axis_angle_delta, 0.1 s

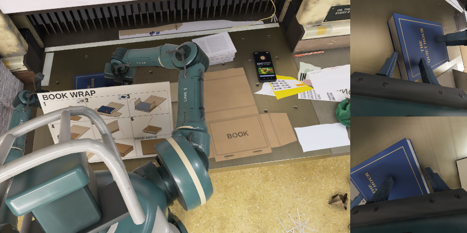R 588 -226 37, 25 14 -96, -53 -81 -25, 76. L 627 -51 35, 14 -76 -64, -68 -54 49, 51. Base. Camera -134 -102 1038, 41 -22 -88, -50 -87 -2

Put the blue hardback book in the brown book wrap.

right position: 0.3 0.8 0.1; rotation: -0.59 0.61 0.53 0.8
left position: -0.4 -0.1 0.0; rotation: 0.91 -0.12 0.39 1.0; gripper: 5.0
base: 0.0 0.0 0.0
